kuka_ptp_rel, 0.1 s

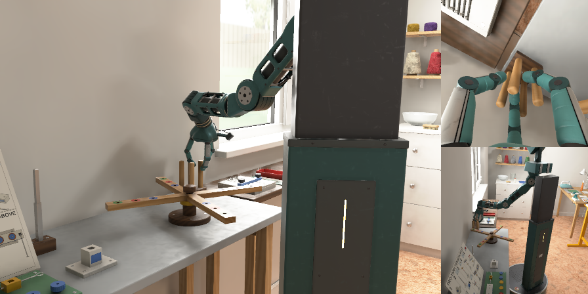R joints -48 36 54 -42 -77 -89, 504 351 104, 14 12 -98, -82 57 -5, 31, tips 0 -24 152, 21 12 153, -20 12 152. Torso joints 743. Base. Camera -1029 214 412, 99 4 -16, 4 -100 1

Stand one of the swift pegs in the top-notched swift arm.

PTP_REL {A1 0.00, A2 0.08, A3 -0.30, A4 -0.03, A5 0.16, A6 0.15}
GRIP(31.5)
